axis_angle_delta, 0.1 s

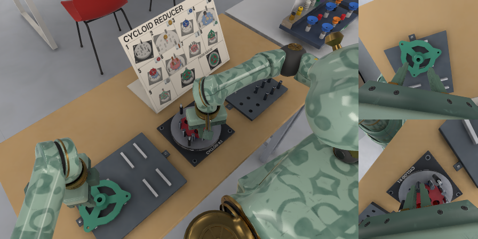R 388 58 71, 0 0 -100, 29 96 0, 11. L 357 430 116, 1 0 -100, 96 -29 1, 50. Base. Camera 66 308 754, 50 -25 -83, -48 -88 -2

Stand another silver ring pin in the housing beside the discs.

right position: 0.1 0.0 -0.6; rotation: 0.37 -0.86 0.35 0.1; gripper: 0.8
left position: 0.0 0.0 0.0
base: 0.0 0.0 0.0
